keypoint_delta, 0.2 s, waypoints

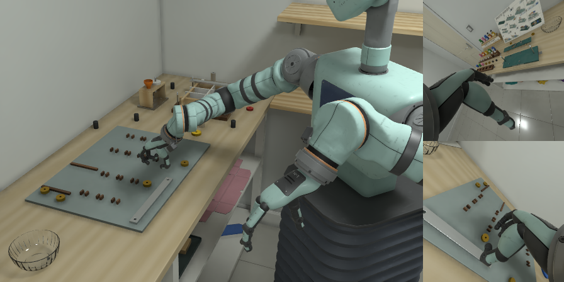R -157 717 1151, 0 100 0, -91 0 41, 23, tips 13 15 90, 14 63 91, 5 37 62. L 106 467 558, 0 100 0, 91 0 42, 81, tips 13 10 103, 18 -89 104, 3 -90 105. Base. Camera 828, 1 48 88, 100 -2 0

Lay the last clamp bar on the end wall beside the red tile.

R492533474506499501495499500t500500500i499500500m500500500 L500500500500500500500500500 B500500500
